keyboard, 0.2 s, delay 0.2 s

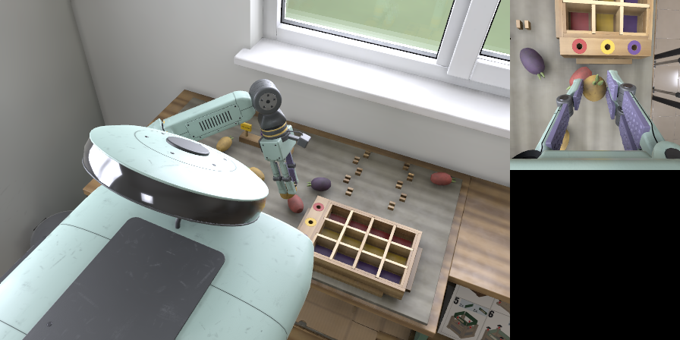R 93 885 849, 28 93 -23, -44 -9 -89, 33. Base. Camera 1014, 0 70 71, 100 0 0

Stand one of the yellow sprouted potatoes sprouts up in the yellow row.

> d32 r4 s27 k4 q1 l7 x10
